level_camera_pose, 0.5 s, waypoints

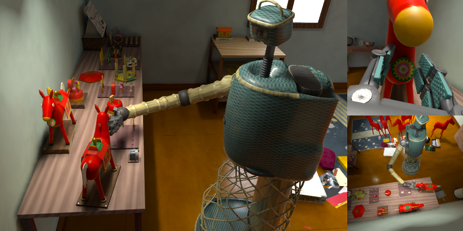R -313 947 1299, -21 -17 -96, -96 23 17, 48. Base. Camera 1153, 2 54 84, 100 -4 0
R422737575479483404404523517048 B500500500

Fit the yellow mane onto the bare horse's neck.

R422737577479483404404523517056
